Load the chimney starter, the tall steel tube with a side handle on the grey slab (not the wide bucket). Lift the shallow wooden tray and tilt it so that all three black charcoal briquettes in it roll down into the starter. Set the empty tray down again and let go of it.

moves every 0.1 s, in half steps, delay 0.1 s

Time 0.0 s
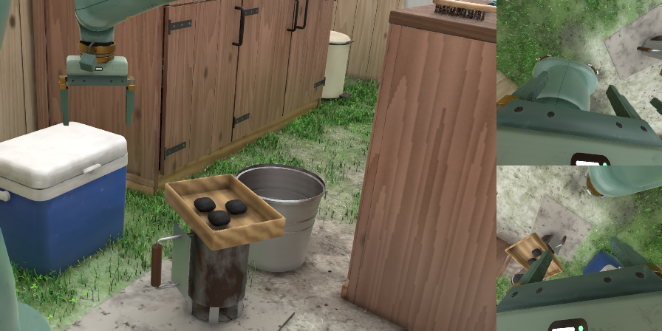C522 R436604548501600500403501475110e496513532 L365594538500600500597500525110e299520557

hold
R500504500 L501504498
R501514498e500512506 L501514498e507500511
R501526498e499520515 L499530497498500499500e508512520
R500540500498500499500e497530520 L499546497494500498500e503540520
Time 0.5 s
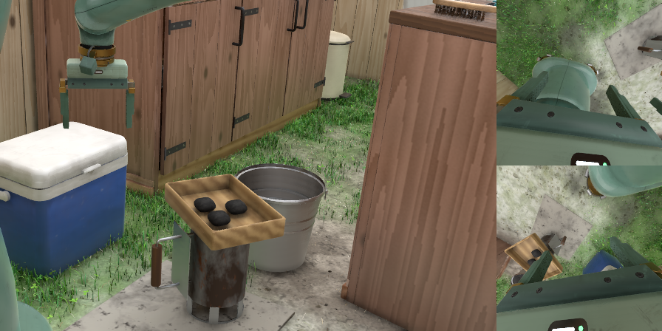C522 R436607548501600500403501475110e496515532 L365596537500600500597500525110e300520557

R498548499e497538520 L501558498492500499500e497564514
R501554498e496544516 L501566496492500499500e495572509
R501546498e496536516 L502554494492500497500e496564511
R500542500e498534518 L500550494492500497500e495562513
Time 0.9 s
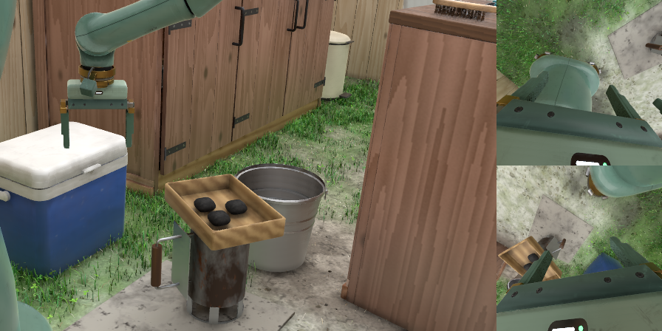C522 R436618547502600499403501475110e495523535 L366609537501600494597501525110e299532560

R500540500e496532522 L499550496494500498500e495562513
R500542500e496532522 L502550494494500498500e498562512
R501542498497500501500e497534520 L502546494492500497500e498560512
R500546494496500501500e495538519 L503550492492500499500e496562511
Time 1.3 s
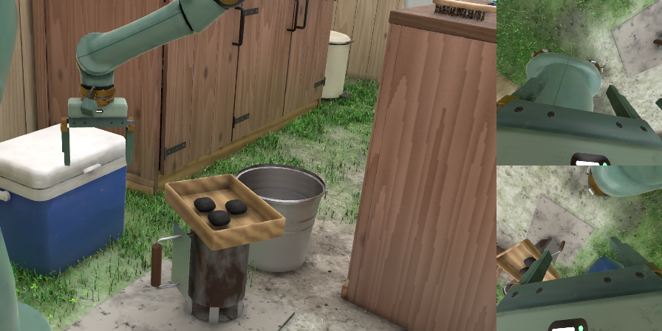C522 R436627548501600499403501474110e495530540 L366620536503599489597500525110e298546563

R501544492494500498500e495540519 L500548494492500499500e498560512
R502542494494500498500e495540519 L500544494494500498500e498558512
R503542492492500497500e496538518 L502544494494500498500e495558513
R503542492492500497500e496540518 L503544492494500498500e498558512
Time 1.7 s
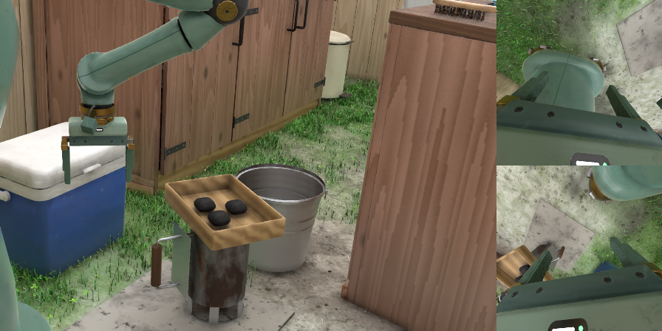C522 R437636546502600494403501474110e494538544 L366630534504599484597500525110e298559566

R501536492494500498500e496532522 L503536492494500498500e499554515
R500524494e498520525 L499524496496500499500e499540515
Re499506515
hold
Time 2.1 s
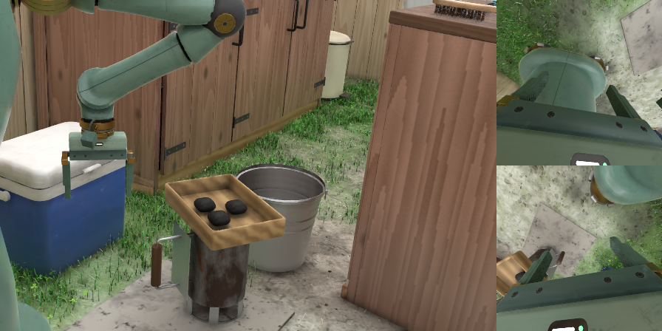C522 R437643545504600491403501474110e493545548 L366637533505598480597500525110e297570569

hold
R501502498
hold
E521500
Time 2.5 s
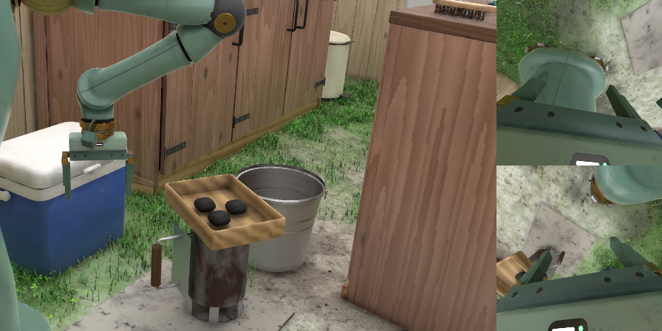C522 R437643545504600491403501474110e493545549 L366637533505598480597500525110e297570569

hold
hold
hold
hold
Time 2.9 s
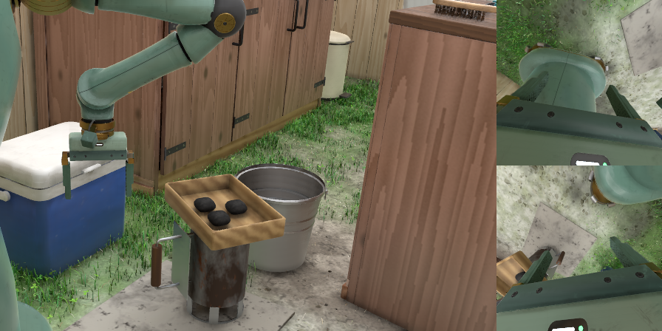C522 R437643545504600491403501474110e493545549 L366637533505598480597500525110e297570569

hold
R513502521498492499460
R525502546497482497460
R536504571498474495460
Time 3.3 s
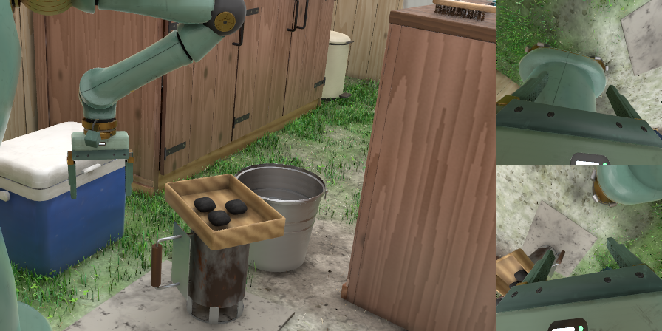C522 R439643548505599490404502470084e493544549 L366637533505598480597500525110e297570569

R543506585497466492460
R546508593497462492464
R547508591497462492500
R546508588497464492500
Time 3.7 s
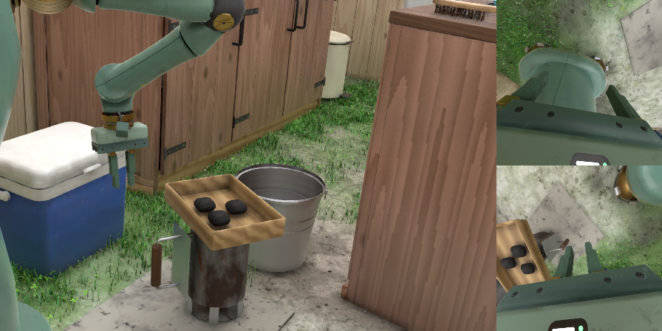C522 R448645566512599490415505448023e492543552 L366637533505598480597500525110e297570569

R542508587498464490500
R541510584498462490500
R540510581497462492500
R539510579497462492500e486554496
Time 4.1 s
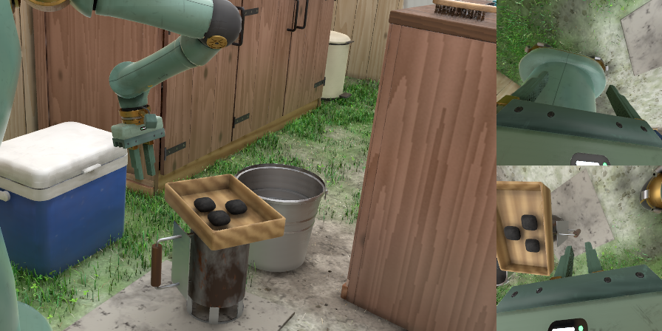C522 R457646585520598491432507427023e491551551 L366637533505598480597500525110e297570569

R538510576500462491500
R537512574500462491500
R535512573498462490500
R534512570498462490500
